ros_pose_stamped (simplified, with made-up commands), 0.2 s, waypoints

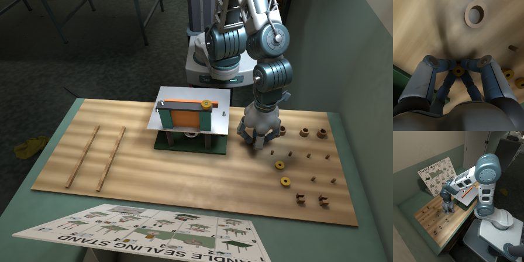R 472 160 880, 0 0 -100, 100 -7 0, 20, tips 0 -19 157, 19 0 157, 0 19 158, -19 0 157. Base. Camera 927 31 1500, -61 -9 -78, -7 100 -6
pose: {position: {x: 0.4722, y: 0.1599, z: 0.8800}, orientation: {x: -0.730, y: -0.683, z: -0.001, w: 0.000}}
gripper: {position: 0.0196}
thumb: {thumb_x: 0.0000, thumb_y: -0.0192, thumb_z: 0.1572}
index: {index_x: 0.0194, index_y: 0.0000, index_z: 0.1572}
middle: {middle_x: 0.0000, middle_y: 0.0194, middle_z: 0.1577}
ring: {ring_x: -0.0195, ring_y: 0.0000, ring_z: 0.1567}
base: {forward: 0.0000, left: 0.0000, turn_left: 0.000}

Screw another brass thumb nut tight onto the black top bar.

pose: {position: {x: 0.4722, y: 0.1600, z: 0.9059}, orientation: {x: -0.730, y: -0.683, z: -0.001, w: 0.000}}
gripper: {position: 0.0049}
thumb: {thumb_x: 0.0000, thumb_y: -0.0091, thumb_z: 0.1526}
index: {index_x: 0.0039, index_y: 0.0000, index_z: 0.1495}
middle: {middle_x: 0.0000, middle_y: 0.0035, middle_z: 0.1491}
ring: {ring_x: -0.0065, ring_y: 0.0000, ring_z: 0.1497}
base: {forward: -0.0002, left: 0.0000, turn_left: 0.000}
